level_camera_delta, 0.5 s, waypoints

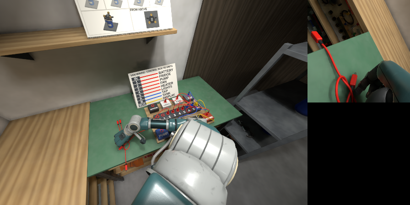R -204 698 246, -16 97 20, -77 1 -64, 7, tips 15 31 125, 16 63 125, 7 44 74, -10 40 66, -21 39 59. Base. Head -54 49. Camera 1521, 0 76 65, 100 0 0

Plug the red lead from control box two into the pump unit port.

R500505500500500500501t499500500i499500500m500500500r500500500l500500500 B500500500
